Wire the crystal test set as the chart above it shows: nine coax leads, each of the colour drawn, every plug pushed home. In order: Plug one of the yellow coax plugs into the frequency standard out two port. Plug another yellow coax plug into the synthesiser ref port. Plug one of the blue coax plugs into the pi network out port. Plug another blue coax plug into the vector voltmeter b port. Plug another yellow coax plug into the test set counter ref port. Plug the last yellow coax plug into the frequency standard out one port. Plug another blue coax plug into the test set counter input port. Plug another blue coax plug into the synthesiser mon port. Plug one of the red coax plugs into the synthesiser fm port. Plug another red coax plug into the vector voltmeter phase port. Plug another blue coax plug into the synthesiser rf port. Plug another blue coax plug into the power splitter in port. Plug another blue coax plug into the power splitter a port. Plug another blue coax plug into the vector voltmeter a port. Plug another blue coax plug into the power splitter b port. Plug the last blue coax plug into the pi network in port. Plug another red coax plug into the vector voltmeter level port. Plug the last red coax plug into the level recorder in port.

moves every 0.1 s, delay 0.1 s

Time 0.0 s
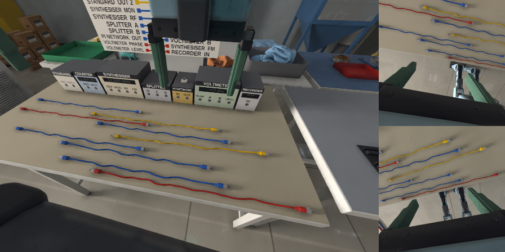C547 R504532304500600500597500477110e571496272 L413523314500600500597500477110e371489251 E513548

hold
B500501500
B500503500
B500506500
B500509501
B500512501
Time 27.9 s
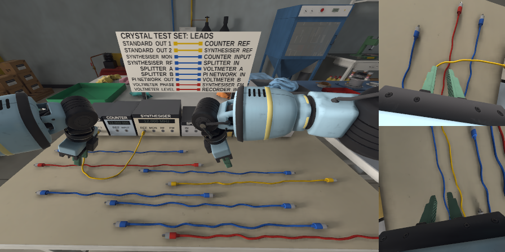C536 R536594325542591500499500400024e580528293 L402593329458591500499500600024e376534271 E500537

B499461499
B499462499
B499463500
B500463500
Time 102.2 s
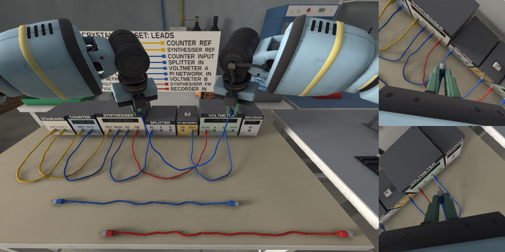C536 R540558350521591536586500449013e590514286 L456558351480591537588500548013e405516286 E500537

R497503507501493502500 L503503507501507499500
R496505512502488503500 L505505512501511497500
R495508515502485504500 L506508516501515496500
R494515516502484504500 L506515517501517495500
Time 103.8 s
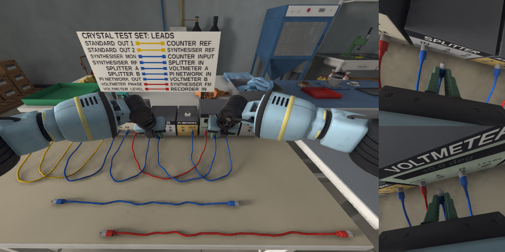C536 R530599366488590542599514499013e592540290 L466599367513590542599486499013e404541291 E500537

L500500500
hold
R503500504 L499500504
R505500507 L499500509
R504500508 L500500511
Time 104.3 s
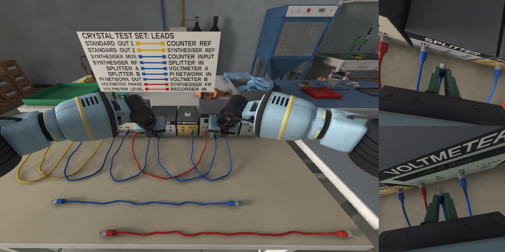C536 R531599367488590542599514499013e592540290 L465599368513590542599486499013e404541291 E500537

R503500509 L500500510501500500500
R501500509 L500500509
R500500509 L500500509
R500501509 L500501509
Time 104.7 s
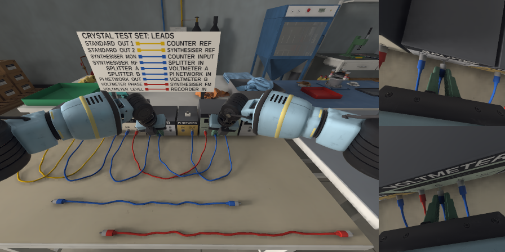C536 R532599370488590542599514499013e591541291 L466599372514590542599486499013e407542292 E500537

R500501510 L500501510
R500501512 L500502513
R500502513 L500502515
R500502511
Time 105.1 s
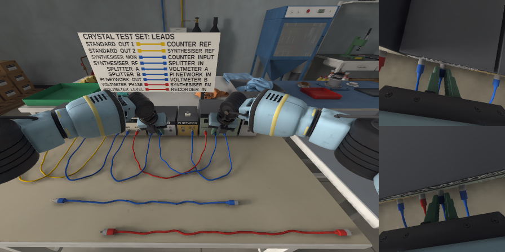C536 R532599374488590541599514498013e588542293 L466599375513590541599486499013e410543294 E500537

hold
hold
L500503513
L500503514
hold
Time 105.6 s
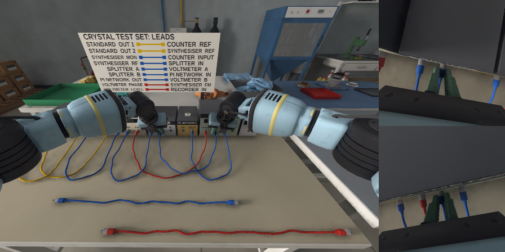C536 R532599374488590541599513499013e587542294 L466599376513591540599486499013e411543295 E500537

hold
R500501505 L500502507
R500500501502500501511 L500501502503500500511
R500500500 L500500500
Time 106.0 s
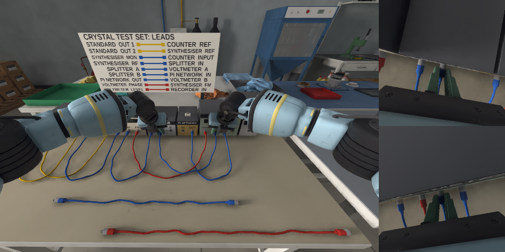C536 R532599374488590541599514499013e587542293 L466599375513591540599486499013e411543294 E500537

hold
R500499498
R500498499 L499498499
R502490496 L498491496
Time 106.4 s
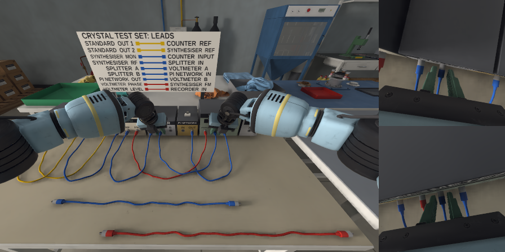C536 R532599373488590543599514499024e589542292 L466599374513590542599486499024e409543293 E500537

R503482490500501500500 L496482490500499500500e489485495
R503477482500505499500 L489477482500495501500e481483491
R502478475500510498500 L481478474500490502500e474483487
R500483470499514498500 L474484469500486502500e473484486
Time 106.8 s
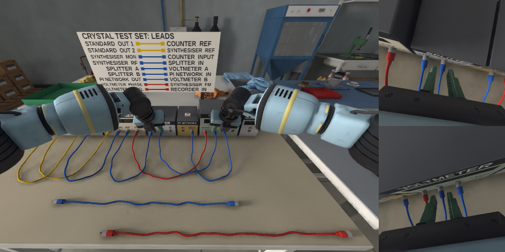C536 R533593369490590543599514496024e592537290 L463592370511590543599487502024e404538291 E500537

R500487467499517498500 L471487468500483502500
R500491467499518497500 L470491468499482503500
R500495468499519497500 L471495469498481503500
R500498470499519498500e495489500 L472497470499481502500
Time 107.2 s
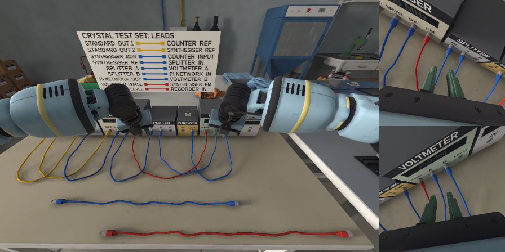C536 R533586355503590543596510472024e595531288 L451586356498590544596490525024e393532284 E500537

R500501471499519499500e494492501 L473499471499481502500
R499501472498519499500e494494501 L473502471499481502500
R499502472498519499500 L474503472499481501500
R500504472498519499500 L474504473498482501500e486500488
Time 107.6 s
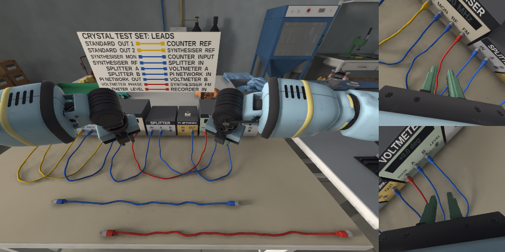C536 R533586342517590539584508446024e593527288 L439585343483590540585493551024e385530279 E500537

R500503473499519499500 L475502473498482501500e487498488
R500505473499519499500 L476504473499481501500e489499489
R500506472499519499500 L476506473499481501500
R499505473498518499500 L475505473498482501500
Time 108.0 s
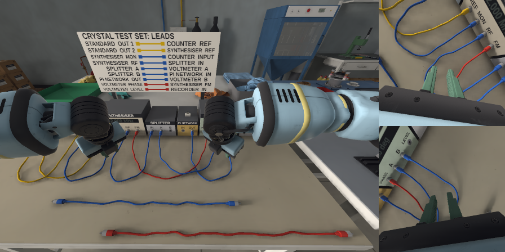C536 R533588330529591531565505424024e589526290 L428587331472590532568495573024e379531273 E500537

R499505474498518499500 L475504474499482501500
R500506473499519500500 L476506474499481501500
R500506473499519500500e493495501 L476506474498481501500
R500506473498519500500e491489500 L476505473498481500500
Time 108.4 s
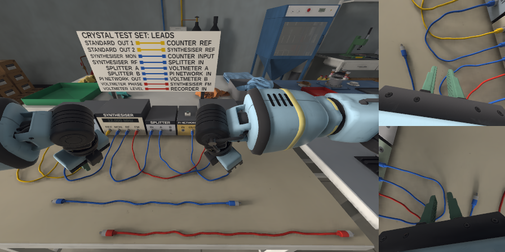C536 R533590318537591520542503409024e586527291 L417589320463590522545497589024e373532267 E500537

R500505473498519500500e493492500 L476505473499482500500
R500505473498519499500 L476505473499482501500
R500505475499518499500e495499501 L477505475498482501500
R500505480499514500500e497493499 L481505480498486500500
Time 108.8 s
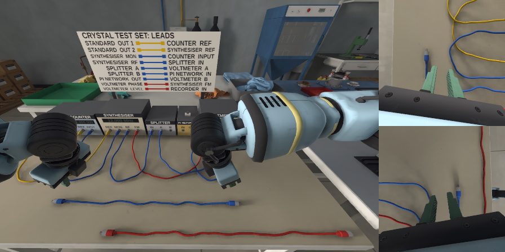C536 R533592306542591507514501401024e583525291 L407591308459591509518498598024e367535260 E500537

R500503486499510501500e498491498 L487503486499490500500
R500501493499505500500e500495499 L494501493
R500500498
L500500500500500500500
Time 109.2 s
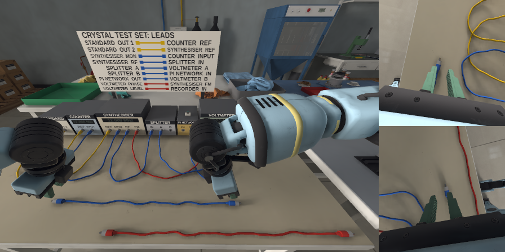C536 R532593299542591499498500400024e582522291 L401593302458591501502500600024e364536254 E500537

R500500500500500500500
R500502499 L499501500500499500500
R502510496 L497509498500498500500
R505519493500501500500 L495519496500498500500
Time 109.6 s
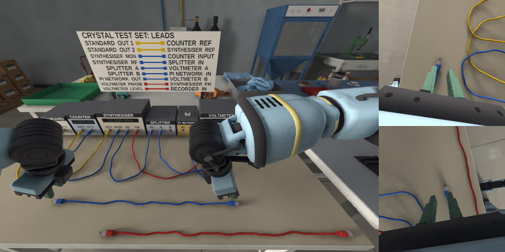C536 R532594299542591499498500400024e582522291 L400593301458591501502500600024e363536254 E500537

R506523493 L494523495500498500500e498504497
R504524494 L495524496500498500500e499504498
R502522497 L498521498
R501518499 L500519499
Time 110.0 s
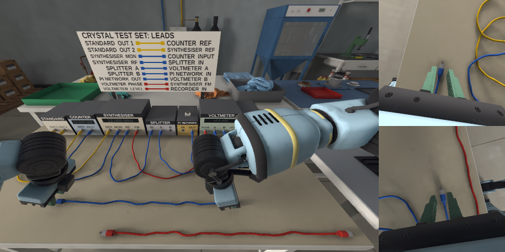C536 R534603296542591499497500400024e583527292 L398602300457591499498500600024e363538253 E500537

R500510500 L500510500
L500503500
R500503500
R500503500500501500476 L500501501500500500477
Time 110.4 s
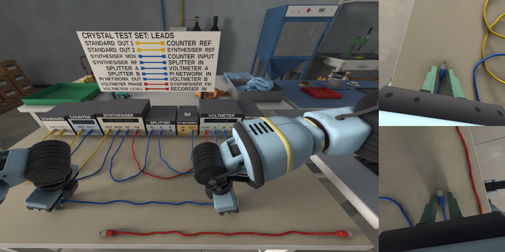C536 R535607296542591499497500400024e583530293 L398607300457590499498500600024e363540254 E500537

hold
R500503502 L500501501
hold
R500501502 L500499501
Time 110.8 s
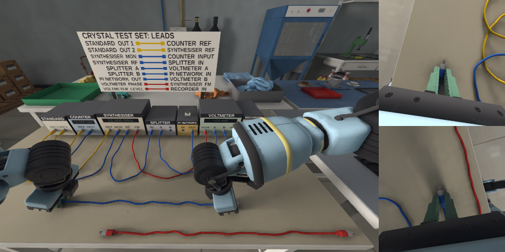C536 R534607296543590498496500400013e582530293 L398607300457590499498500600013e363540254 E500537

R500493502500498501500 L500491501500501500500
R500480502500496501500 L501479501500503500500
R499463500501494500500 L502464500500506500500
R498452500500493500500 L503454500500507500500
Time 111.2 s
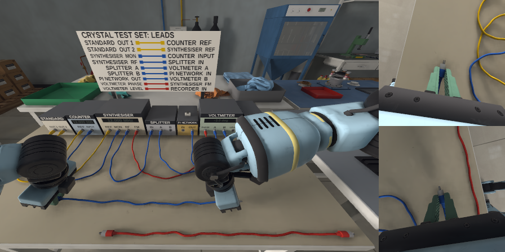C536 R534601296542591500500500400013e584528291 L398601299458591501502500600013e362539253 E500537

R497449505500491499500e502469491 L506451505500509500500e501482499
R497452512500488499500e500471491 L511453512500512500500e506480506
R496460521500485500500 L518461521500515501500
R496469529500483500500 L524470528499517501500
